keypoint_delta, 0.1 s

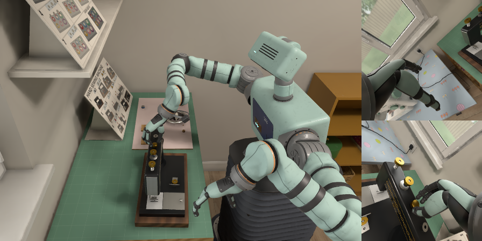R -79 715 833, 0 100 0, -91 0 -42, 18, tips 12 22 104, 20 53 105, 4 52 105. L 107 623 473, 0 100 0, 98 0 18, 81, tips 13 10 103, 18 -89 104, 3 -90 105. Base. Camera 966, 2 59 81, 100 -3 0

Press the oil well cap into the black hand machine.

R498483512510501505489501496t500493500i500509500m500509500 L500500500 B500500500
